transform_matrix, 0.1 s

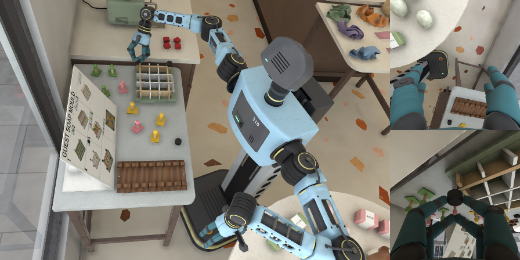R 328 -638 962, 37 33 -87, -67 74 0, 23, tips 19 -20 130, 19 20 131, -19 6 126, -19 -6 126. L 345 296 1050, 0 0 -100, 100 -5 0, 112, tips 19 66 131, 19 -66 131, -19 -66 131, -19 66 131. Base. Camera 691 454 2031, -35 -46 -81, -90 41 16
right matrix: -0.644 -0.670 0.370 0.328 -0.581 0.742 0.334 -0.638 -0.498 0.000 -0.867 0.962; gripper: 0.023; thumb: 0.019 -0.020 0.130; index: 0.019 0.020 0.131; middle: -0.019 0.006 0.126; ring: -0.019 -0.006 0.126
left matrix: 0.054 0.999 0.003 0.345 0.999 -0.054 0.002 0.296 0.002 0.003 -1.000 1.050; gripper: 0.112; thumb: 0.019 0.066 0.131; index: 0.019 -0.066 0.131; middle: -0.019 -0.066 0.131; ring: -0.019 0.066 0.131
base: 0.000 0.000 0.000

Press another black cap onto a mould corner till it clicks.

right matrix: -0.643 -0.670 0.371 0.329 -0.576 0.742 0.342 -0.639 -0.504 0.007 -0.863 0.957; gripper: 0.008; thumb: 0.019 0.005 0.119; index: 0.019 -0.017 0.110; middle: -0.019 -0.015 0.113; ring: -0.019 0.015 0.113
left matrix: 0.054 0.999 0.003 0.345 0.999 -0.054 0.000 0.295 0.000 0.003 -1.000 1.050
